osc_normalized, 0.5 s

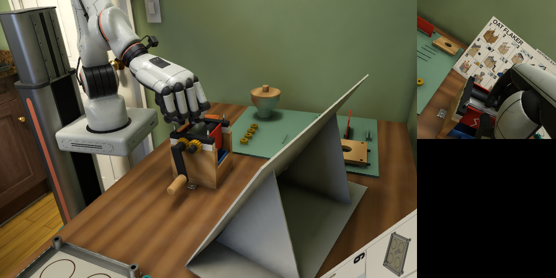R 502 -303 133, 18 -2 -98, 94 -28 18, 3, tips 25 49 155, 26 85 157, 9 61 105, -14 57 94, -30 55 85. Base. Camera 763 -972 463, -26 85 -46, 96 27 -6

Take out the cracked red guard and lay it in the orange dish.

[-0.005, -0.004, -0.058, 0.000, 0.000, 0.000, 0.95, 0.000, 0.000, 0.000, 0.000, 0.000, 0.000, 0.000, 0.000, 0.000, 0.000, 0.000, 0.000, 0.000, 0.000, 0.000, 0.000, 0.000, 0.000]
